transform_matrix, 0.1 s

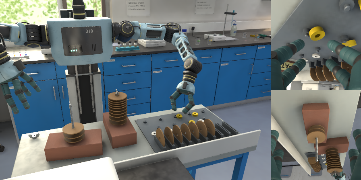R 522 -230 224, 7 37 -93, -99 17 0, 112, tips 19 -66 131, 19 66 131, -19 66 131, -19 -66 131. L 463 389 50, 37 -46 -81, 73 68 -4, 35, tips 18 25 131, 19 -25 131, -19 -25 131, -19 25 131. Base. Camera 1255 -88 534, -87 28 -39, 31 95 0
right matrix: -0.156 -0.985 0.066 0.522 -0.913 0.170 0.371 -0.230 -0.377 -0.003 -0.926 0.224; gripper: 0.112; thumb: 0.019 -0.066 0.131; index: 0.019 0.066 0.131; middle: -0.019 0.066 0.131; ring: -0.019 -0.066 0.131
left matrix: -0.569 0.734 0.371 0.463 0.578 0.678 -0.455 0.389 -0.585 -0.045 -0.809 0.050; gripper: 0.035; thumb: 0.018 0.025 0.131; index: 0.019 -0.025 0.131; middle: -0.019 -0.025 0.131; ring: -0.019 0.025 0.131
base: 0.000 0.000 0.000

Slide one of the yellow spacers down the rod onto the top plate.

right matrix: -0.156 -0.985 0.067 0.522 -0.913 0.170 0.370 -0.230 -0.376 -0.003 -0.926 0.224
left matrix: -0.684 0.590 0.429 0.463 0.461 0.806 -0.372 0.392 -0.565 -0.056 -0.823 0.050; thumb: 0.018 0.025 0.130; index: 0.019 -0.026 0.131
